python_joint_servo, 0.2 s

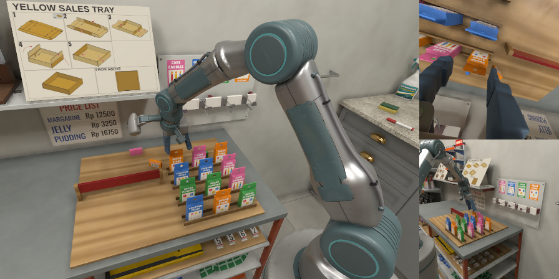R joints -19 35 95 -11 38 37, 640 177 953, 24 -4 -97, 17 99 0, 68. Torso joints 168. Base. Camera -40 434 1507, 69 -44 -57, -49 -87 7
arm.servo_j([-0.328, 0.606, 1.660, -0.191, 0.659, 0.638])
arm.gripper.move(0.068)
torso.move(0.168)
base.move(0.000, 0.000, 0.000)

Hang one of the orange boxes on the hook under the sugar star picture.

arm.servo_j([-0.327, 0.624, 1.664, -0.196, 0.637, 0.644])
